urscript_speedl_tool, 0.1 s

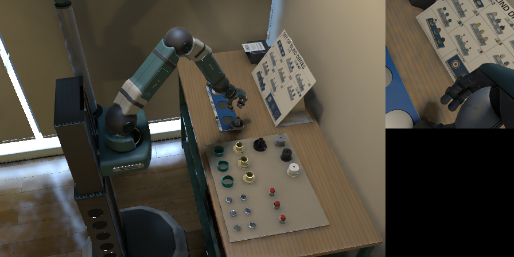R 185 1317 1395, 0 100 0, 80 0 60, 31, tips 15 24 124, 24 70 126, 7 70 125. Base. Camera 1434, -1 72 69, 100 1 0

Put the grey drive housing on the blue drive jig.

speedl(in_tool([-0.052, -0.011, 0.076, 0.00, 0.00, 0.09]), a=5)
rq_move(171)
set_thumb([0.000, 0.000, 0.000])
set_index([0.000, 0.000, 0.000])
set_middle([0.000, 0.000, 0.000])
set_base([0.000, 0.000, 0.00])
